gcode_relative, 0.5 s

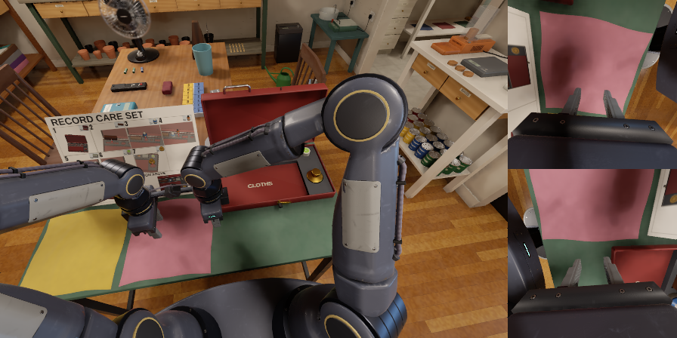R 351 52 91, 0 0 -100, 100 6 0, 42. L 342 213 92, 0 1 -100, -100 -5 0, 42. Base. Head -9 52. Camera 47 -14 675, 61 -9 -78, -15 -99 0

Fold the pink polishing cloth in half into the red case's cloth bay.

T1 G91 G1 X0.0 Y1.8 Z-0.1 A-0.2 B0.0 C0.0 S42.2
T2 G91 G1 X-0.1 Y1.9 Z-0.3 A-0.2 B0.0 C0.0 S42.2
M100 (base) 0.0 63.6 0.4
